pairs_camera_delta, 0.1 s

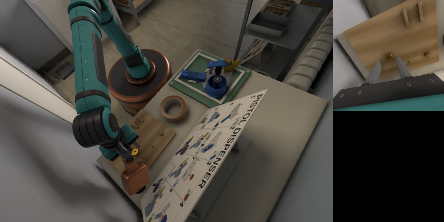R -129 142 584, 19 46 87, 72 -66 19, 43. Camera 605, -19 -46 -87

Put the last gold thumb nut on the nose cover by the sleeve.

position x=-1 y=+1 z=+2 rotation rx=+0.1 ry=+0.0 rz=+0.0
